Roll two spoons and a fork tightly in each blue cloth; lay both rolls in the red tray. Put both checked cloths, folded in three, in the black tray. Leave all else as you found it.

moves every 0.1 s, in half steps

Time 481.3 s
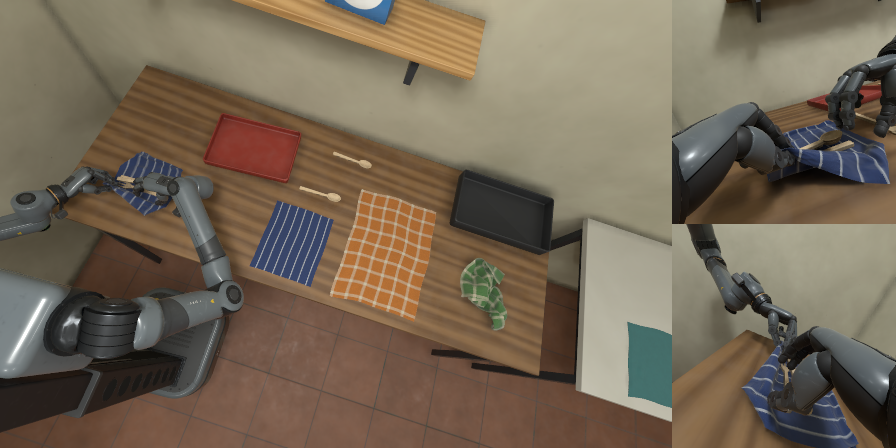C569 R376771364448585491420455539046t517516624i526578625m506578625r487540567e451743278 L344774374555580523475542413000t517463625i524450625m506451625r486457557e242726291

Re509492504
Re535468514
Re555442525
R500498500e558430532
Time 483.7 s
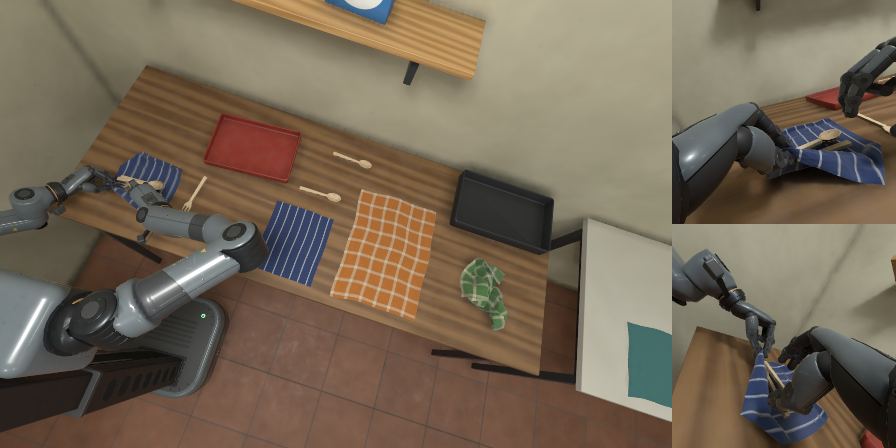C569 R373764358454584528448449569046t517516624i526578625m506578625r487540567e471681300 L344774374555582517475536410000t517463625i524450625m506452625r486457557e240721297

R478504488506530506500e493534511 L500500500496500500500
R478502488505530508500e488538515 L500500500497500499500
R479502489505530508500e486542516 L500498500497500499500
R478504490507530507500 L500500500496502500500
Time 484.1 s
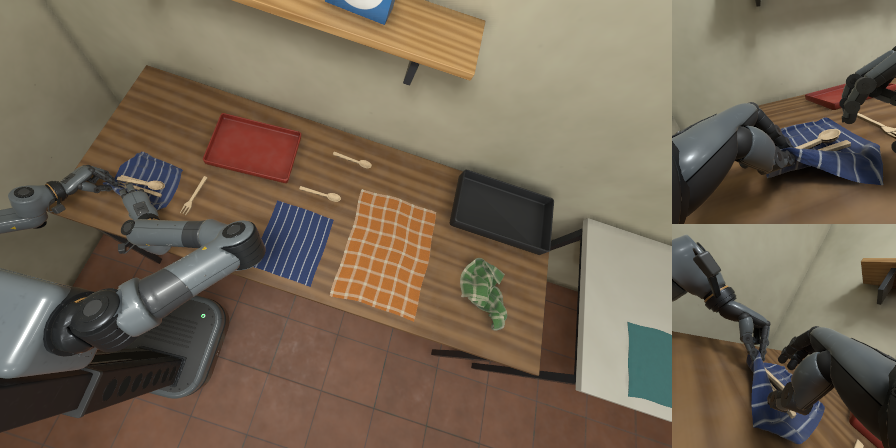C569 R368765356459580543470444577046t517516624i526578625m506578625r487540567e469689303 L344773374555582515475533409000t517463625i524450625m506452625r486457557e239719298

R478506495505530508500 L500500500496502500500
R477508498504530510500 L500500500494500499500
R474512504503530512500 L500498500
R473514510504530514500 L500498500496500500500
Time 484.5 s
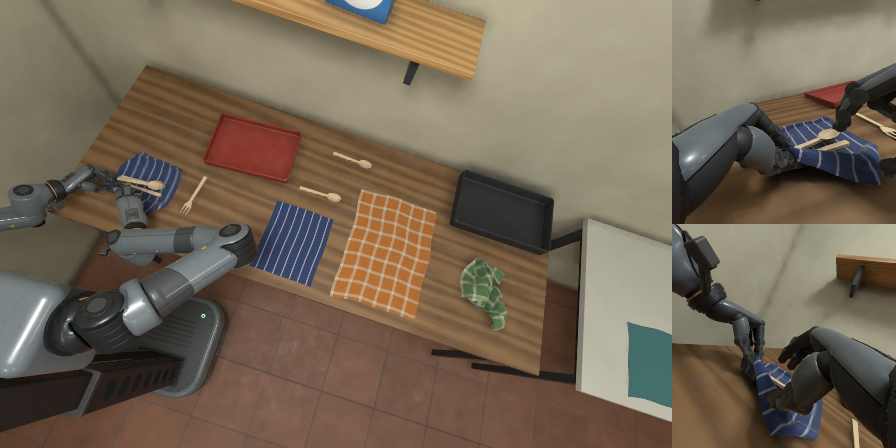C569 R363767356463576554493440580046t517516624i526578625m506578625r487540567e464702306 L344773374556582512475530408000t517463625i524450625m506452625r486457557e239717300

R474514511504528514500
R475516513504528514500 L501500502496502500500
R473518514504528514500
R473516514504528514500 L498500501496500500500
